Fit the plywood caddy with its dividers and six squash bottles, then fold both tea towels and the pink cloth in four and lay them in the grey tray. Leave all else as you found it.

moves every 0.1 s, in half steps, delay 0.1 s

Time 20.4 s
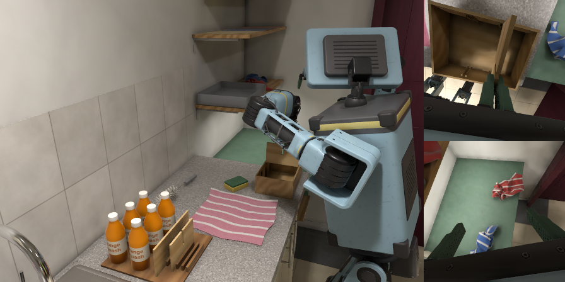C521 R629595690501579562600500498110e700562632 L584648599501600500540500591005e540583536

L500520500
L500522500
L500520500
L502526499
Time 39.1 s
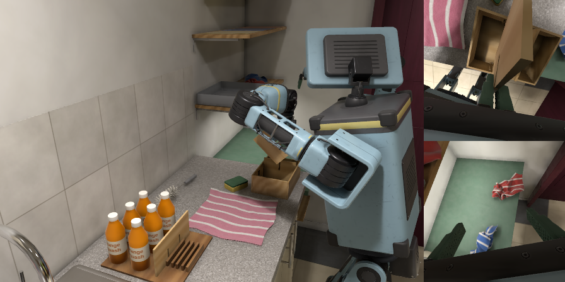C521 R629595690501579562600500498110e700562631 L574637578504600498538500593005e526574517

L472502430497484484500
L466504420495480481500
L463504417494480479500
L463506414494478479500
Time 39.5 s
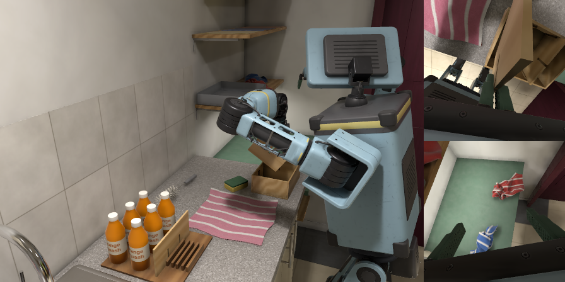C521 R629595690501579562600500498110e701562631 L567637562517598497525498597005e514578499

L462506412495478481500e461524392
L461508414496478483500e471522385
L460510416499478483500
L461510418503476485500
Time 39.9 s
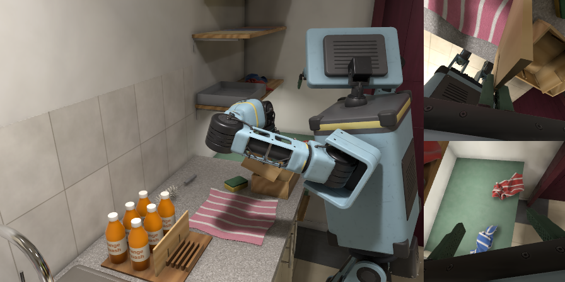C521 R629595690501579562600500498110e701561631 L558639543531595499508498600005e507584474

L460514416503474485500
L459512418503476485500
L459512418502476483500e524536372
L459512418503476485500e538532376
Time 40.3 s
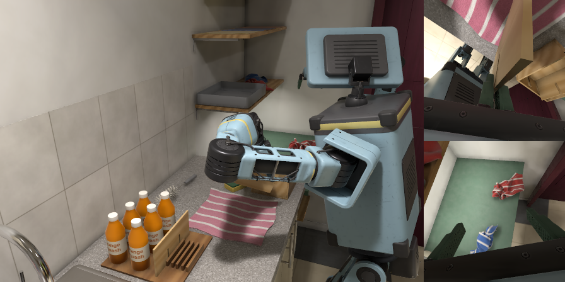C521 R629595690501579562600500498110e701562631 L549642526541591509489496599005e509593445

L461512418503476485500
L460512416503476485500
L459512418503476485500
L457510419503476485500
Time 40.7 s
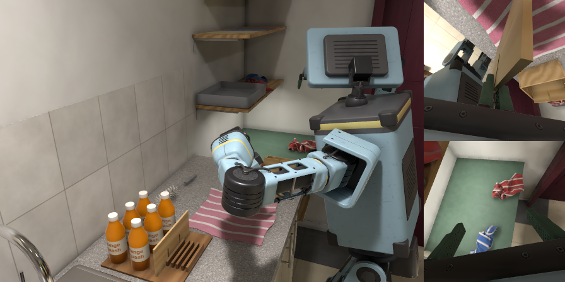C521 R629595690501579562600500498110e701562631 L541644508549585520470495595005e521601420

L458512420503476485500
L460512419502476483500
L459512418501476486500
L457518419503478487500
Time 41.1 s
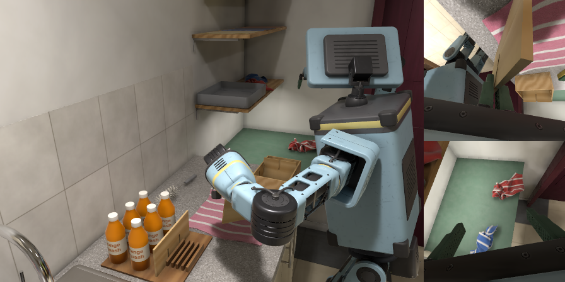C521 R629595690501579562600500498110e701562631 L531646491554578531453498588005e536606404

L460528422501482489500e554516461
L464540424501488492500e543514473
L468546428502492496500e536512478
L474548439503494497500e527506486
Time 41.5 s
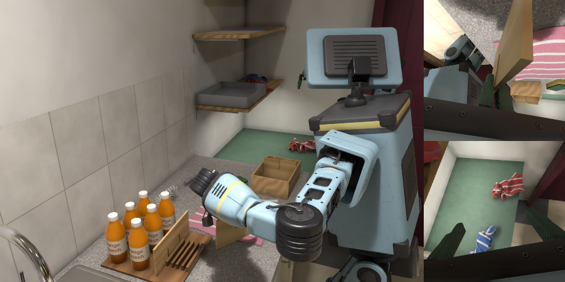C521 R629595690501579562600500498110e701562631 L523654474556574538444500583005e546609398

L481548454500496497500e512504493
L490542475499498498500
L494528492
L500528497
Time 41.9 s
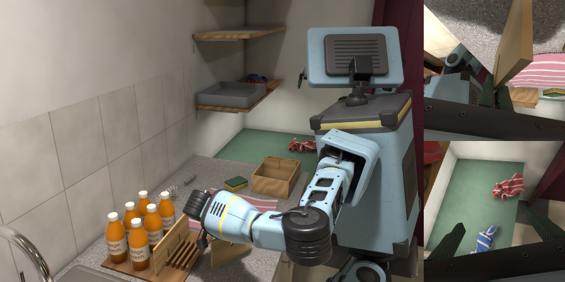C521 R629595690501579562600500498110e700561631 L520663468556573540442500581005e548609397

L498522501
L500518500
L500516500
L500512500
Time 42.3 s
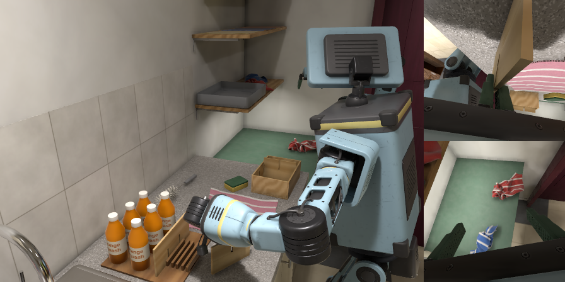C521 R629595690501579562600500498110e700561631 L520667468556573540442500581005e547609397

L500510500
hold
hold
L501508502
hold
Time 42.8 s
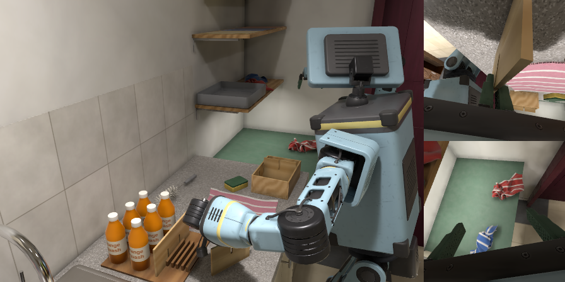C521 R629595690501579562600500498110e700561631 L520667468556572540442500581005e547609397

L501508502498500501510
L501504502498500501509
L503502500
L500496500
hold
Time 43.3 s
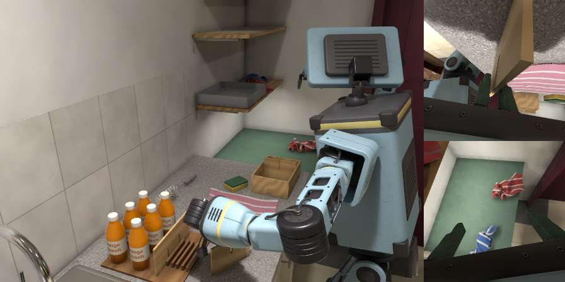C521 R629595690501579562600500498110e700561631 L520668468556573539442501582014e547609397

L500498500
hold
hold
hold
L499500498497498505500
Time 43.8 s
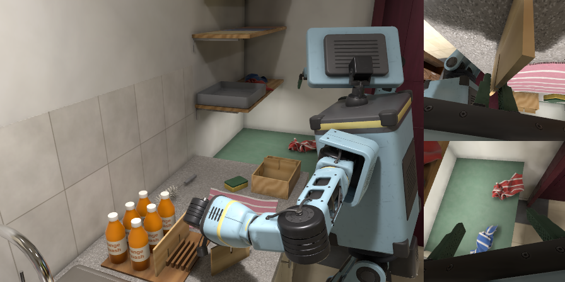C521 R629595690501579562600500498110e700561631 L520667468556573539442500582014e547609397

L499502498493498511500
L496502498490500516500
L496502498485500520500
L495502497482500522500
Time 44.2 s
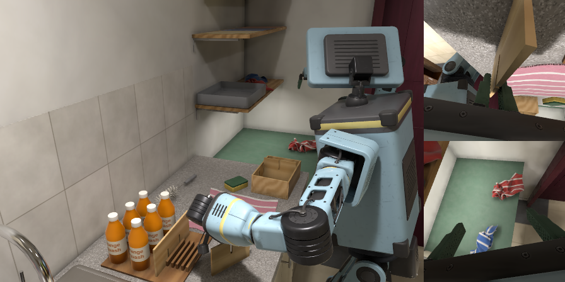C521 R629595690501579562600500498110e700561631 L520668468549580535442500581014e549609396

L495504497482500525500
L493502495480500526500
L493502495480500526500
L495502497482500525500e506504498
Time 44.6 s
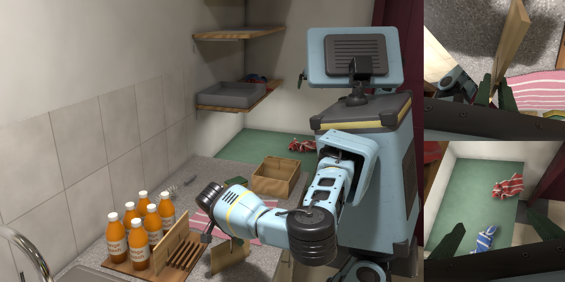C521 R629595690501579562600500498110e700561631 L518668467532592523442500581014e551608395

L495500497482500525500
L493500495480500526500
L493500495481500524500
L495500494484500521500
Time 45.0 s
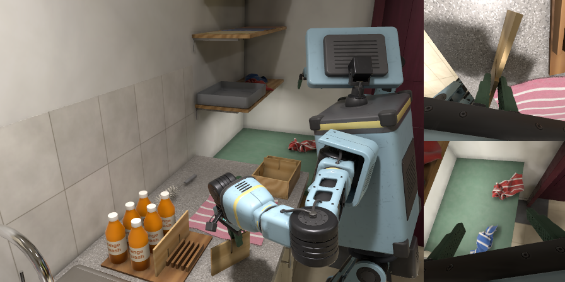C521 R629595690501579562600500498110e700561631 L517668466514599510442500581014e551608395

L496498495487500519500
L497500497489500514500
L497500500492500509500
hold
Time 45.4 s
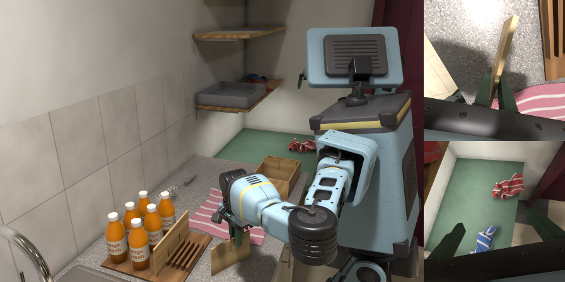C521 R629595690501579562600500498110e700561631 L516668465501600501442500581014e550608396

hold
hold
L500500500500500500486
hold
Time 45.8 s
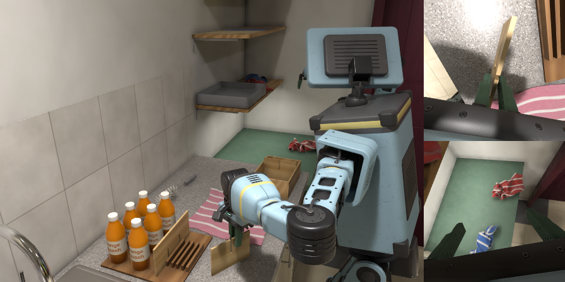C521 R629595690501579562600500498110e700561631 L516668465500600500441500581007e550608396

hold
hold
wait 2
L502482499
L501464502
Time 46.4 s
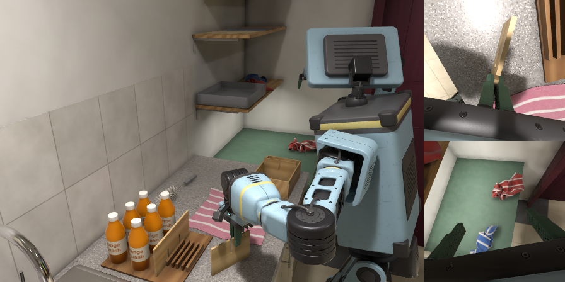C521 R629595690501579562600500498110e700561631 L516668465500600500441500581005e550608395

L504446512500502500500
L511436527500506500500
L521438548500512500500
L529450567499516498500
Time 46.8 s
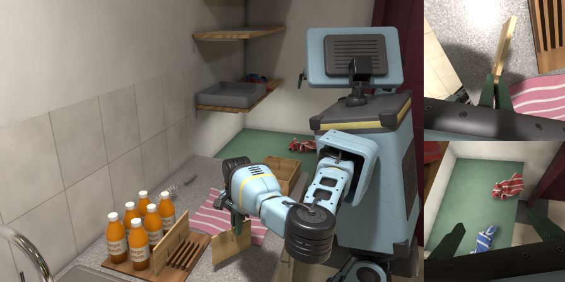C521 R629595690501579562600500498110e700561631 L518656469500600500444499583005e546607398

L532458577499518498500
L533460579500518500500
L535460577502518499500
L536462579502520499500e427468572
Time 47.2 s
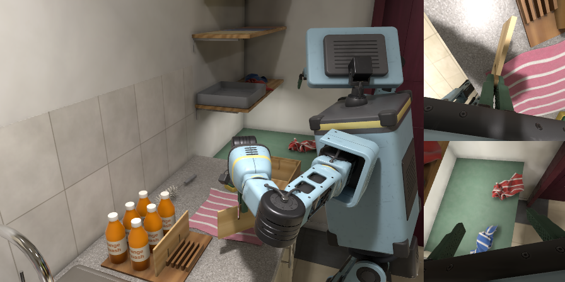C521 R629595690501579562600500498110e700561631 L525647485500600500455500590005e529603411

L536470582500522500500e429462584
L537476583500524500500
L538488585502528499500
L540496584502530499500
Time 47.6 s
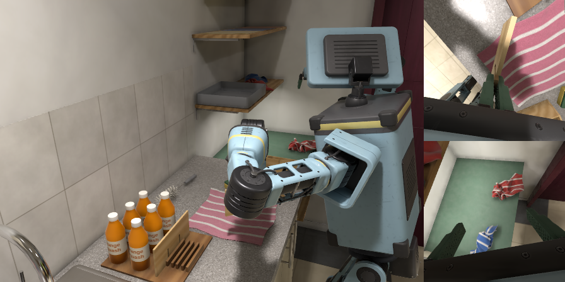C521 R629595690501579562600500498110e700561631 L533640502500600500471500596005e515595430

L541498585500532500500
L541498585500532500500
L541498585502532499500e474478611
L540498584502530499500e484480611
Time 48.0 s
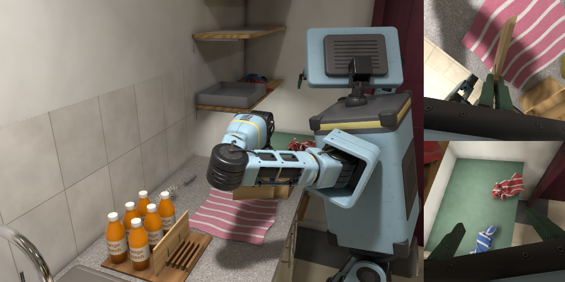C521 R629595690501579562600500498110e700561631 L542640520500600499495501600005e507591455

L540498584500530500500e490484611
L540500584502532499500e499486607
L541500585502532499500e505492604
L541498585501530502500e511498605
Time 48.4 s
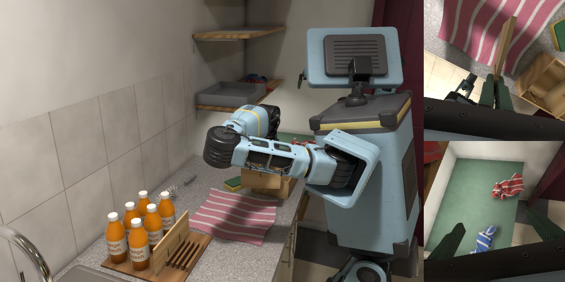C521 R629595690501579562600500498110e700561631 L551640538501600499519501598005e506588479

L540500584501528502500e517498600
L540504584502526499500e523498592
L540508584502520499500
L539510582500514500500
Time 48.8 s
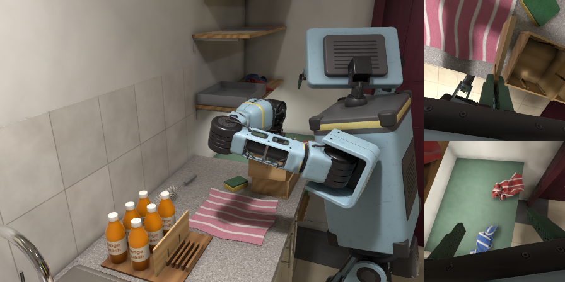C521 R629595690501579562600500498110e700561631 L560640557501600499538500592005e511588500

L534512573500510500500
L528508563503506500500
L521506545503504500500
L513504528500504500500
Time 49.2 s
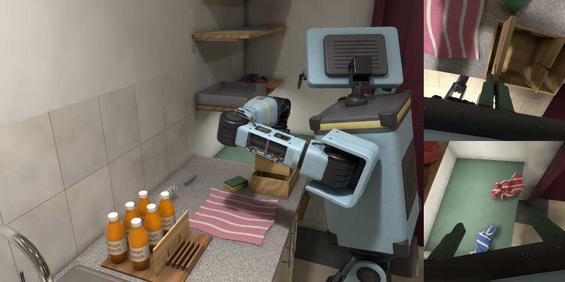C521 R629595690501579562600500498110e700561631 L568642571501600499544500590005e518589513

L506502513
hold
hold
hold
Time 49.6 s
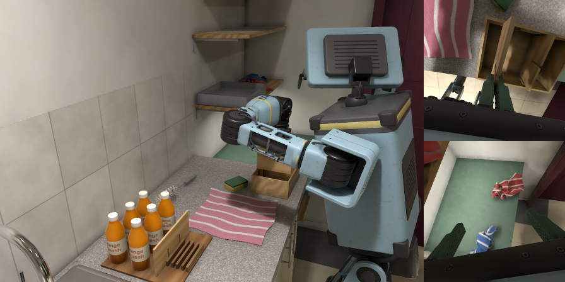C521 R629595690501579562600500498110e700561631 L569643574501600499545500589005e519590515

L502502506
L505502516
L509504524501500502500
L510504528
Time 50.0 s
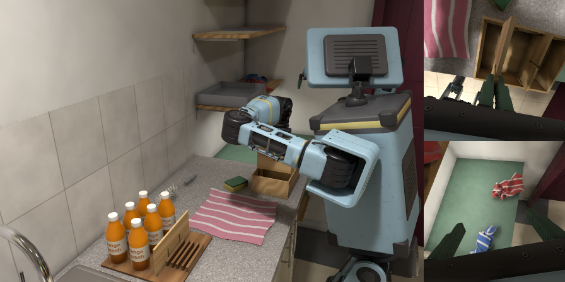C521 R629595690501579562600500498110e700561631 L570643577501600499545500589005e520590517

L510506528503498500500
L510508525
L505512516
L504514507
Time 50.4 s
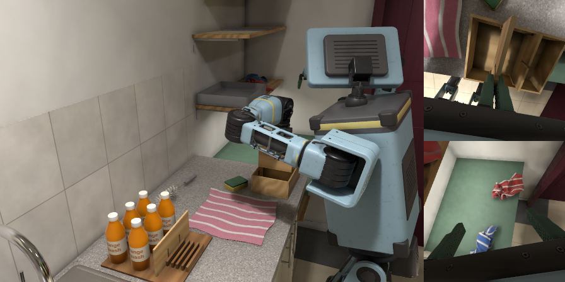C521 R629595690501579562600500498110e700561631 L572645582501600500545499589005e523591521

L500512503
L500508500
L500508500
L500510500
